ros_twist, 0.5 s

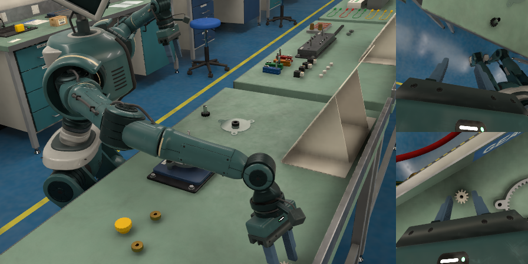R 553 -619 25, 23 -22 -95, -70 -71 0, 45. L 272 326 186, 19 -8 -98, -36 -93 0, 61. Base. Camera 427 -1245 669, -5 88 -46, 100 2 -6

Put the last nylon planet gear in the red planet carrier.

right_twist: {linear: {x: 0.000, y: 0.000, z: -0.016}, angular: {x: 0.00, y: 0.00, z: 0.00}}
right_gripper: {position: 0.042}
left_twist: {linear: {x: 0.000, y: 0.000, z: 0.000}, angular: {x: 0.00, y: 0.00, z: 0.00}}
left_gripper: {position: 0.061}
cmd_vel: {linear: {x: 0.000, y: 0.000}, angular: {z: 0.000}}
